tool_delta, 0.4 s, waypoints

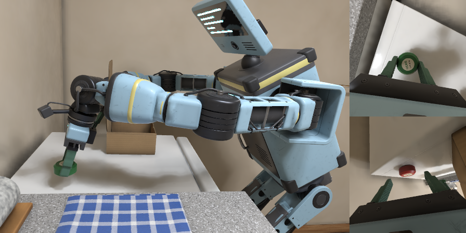R -342 324 1020, -27 64 -72, 94 0 -35, 85. L -254 314 618, -27 96 -7, -32 -2 95, 53. Base. Camera 1225, 2 25 97, 100 -9 0

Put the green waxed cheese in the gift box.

R500500500 L397583438490507511487
